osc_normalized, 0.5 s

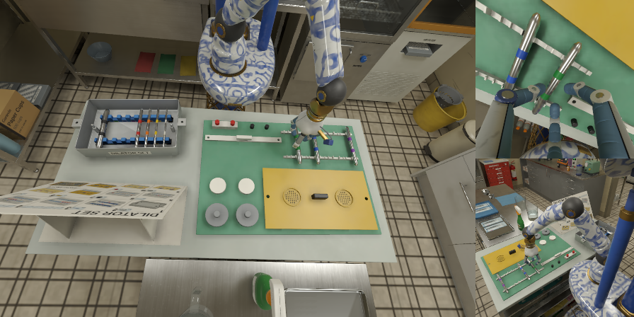R 407 278 62, -1 0 -100, 3 -100 0, 35, tips 0 -25 146, 22 13 147, -22 13 147. Base. Camera 811 1 732, -42 7 -91, -2 100 8

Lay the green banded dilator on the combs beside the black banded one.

[0.008, 0.001, -0.161, -0.002, -0.013, 0.000, 0.51, 0.000, 0.000, 0.000, 0.000, 0.000, 0.000, 0.000, 0.000, 0.000, 0.000, 0.000, 0.000]
